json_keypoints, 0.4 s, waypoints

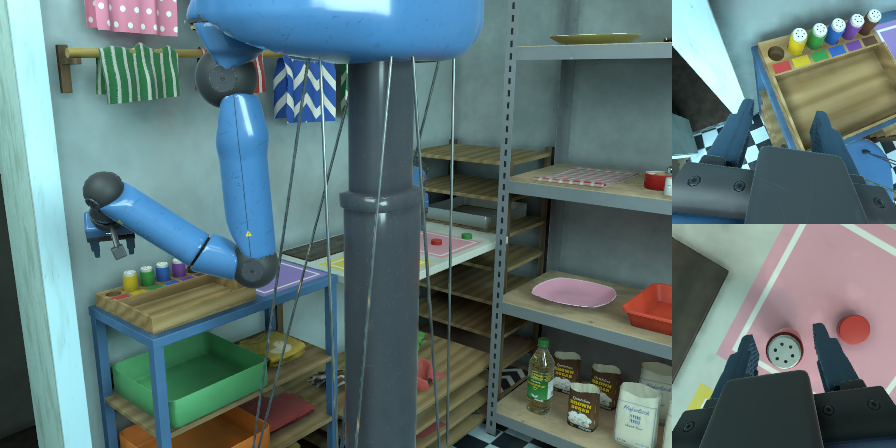R 334 -731 794, 27 -33 -91, -77 -63 0, 58. L 388 309 936, 61 -36 -71, -50 -86 0, 60. Base. Camera -889 970 1323, 66 -71 -24, -74 -68 -1
{"right": {"points": [301.7, -692.2, 902.4, 364.3, -706.8, 793.8, 304.1, -756.1, 793.7]}, "left": {"points": [315.1, 352.3, 1020.4, 368.3, 274.7, 935.9, 408.5, 343.8, 935.5]}, "base": [0.0, 0.0, 0.000]}

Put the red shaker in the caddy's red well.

{"right": {"points": [301.9, -692.1, 902.5, 342.3, -725.1, 793.9, 326.5, -738.0, 793.9]}, "left": {"points": [315.1, 352.5, 1020.3, 368.3, 274.8, 935.8, 408.5, 344.0, 935.4]}, "base": [0.2, 0.0, 0.000]}
